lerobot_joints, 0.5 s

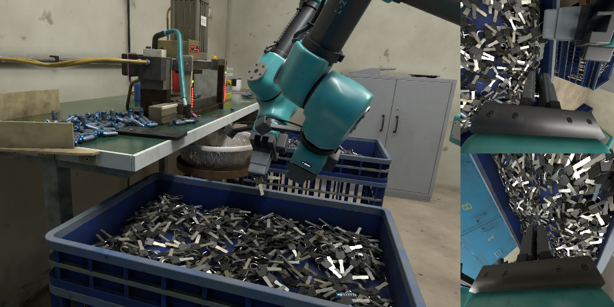R joints -11 69 83 47 21 159, 669 43 700, 18 60 -78, -16 -76 -63, 5. L joints 2 57 102 63 19 102, 588 101 722, 22 -58 -78, -32 -80 51, 11. Camera 656 766 926, 10 -96 -26, -99 -12 5
{"right_j1.pos": -11.4, "right_j2.pos": 68.9, "right_j3.pos": 82.6, "right_j4.pos": 46.9, "right_j5.pos": 20.8, "right_j6.pos": 159.4, "right_grip.pos": 5, "left_j1.pos": 1.8, "left_j2.pos": 56.7, "left_j3.pos": 101.9, "left_j4.pos": 62.5, "left_j5.pos": 18.7, "left_j6.pos": 101.7, "left_grip.pos": 12}

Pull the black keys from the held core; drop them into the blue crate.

{"right_j1.pos": -12.2, "right_j2.pos": 70.4, "right_j3.pos": 81.3, "right_j4.pos": 35.4, "right_j5.pos": 16.6, "right_j6.pos": 153.2, "right_grip.pos": 0, "left_j1.pos": 1.8, "left_j2.pos": 56.7, "left_j3.pos": 101.9, "left_j4.pos": 62.5, "left_j5.pos": 18.7, "left_j6.pos": 101.7, "left_grip.pos": 0}
